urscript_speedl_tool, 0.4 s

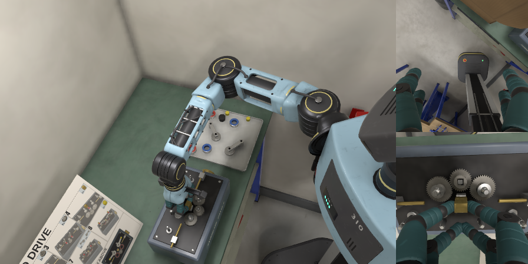R -146 985 431, 1 100 0, -39 0 -92, 11, tips 18 -15 130, 19 12 130, -19 5 130, -19 -5 130. L 28 761 54, 0 100 0, -26 0 97, 112, tips 19 66 131, 19 -66 131, -19 -66 131, -19 66 131. Base. Camera 1978, -8 82 57, 100 10 0

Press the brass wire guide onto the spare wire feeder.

speedl(in_tool([0.001, 0.000, -0.005, 0.00, 0.00, 0.00]), a=5) # right
rq_move(255) # right
set_thumb([0.000, -0.014, 0.009]) # right
set_index([0.000, 0.020, 0.015]) # right
set_middle([0.000, 0.018, 0.016]) # right
set_ring([0.000, -0.018, 0.016]) # right
speedl(in_tool([-0.001, 0.001, 0.000, 0.00, 0.00, 0.00]), a=5) # left
rq_move(0) # left
set_thumb([0.000, 0.000, 0.000]) # left
set_index([0.000, 0.000, 0.000]) # left
set_middle([0.000, 0.000, 0.000]) # left
set_ring([0.000, 0.000, 0.000]) # left
set_base([0.000, 0.000, 0.000])
